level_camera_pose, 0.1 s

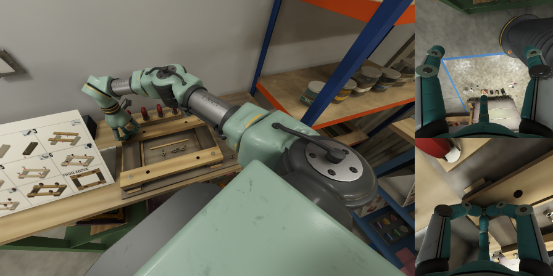R -354 537 433, 0 100 0, 75 0 -66, 10, tips 0 -13 133, 12 6 133, -11 6 133. L -507 316 -105, 0 100 0, 74 0 68, 142, tips 0 82 147, 71 -41 147, -71 -41 147. Base. Head -42 52. Camera 597, 0 79 61, 100 0 0
R412634358500600500575500434010t500500500i500500500m500500500 L373579224500600500574500568142t500500500i500500500m500500500 B500500500 E500500

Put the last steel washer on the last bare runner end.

R412635358500600500575500434010t500499500i501500500m499500500
